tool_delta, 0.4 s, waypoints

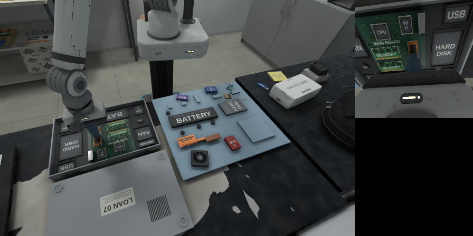R -265 506 353, -1 100 -1, -94 -1 -34, 0. Base. Camera 536, 3 76 65, 100 -3 0

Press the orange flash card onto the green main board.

R497479469501499501535 B500500500
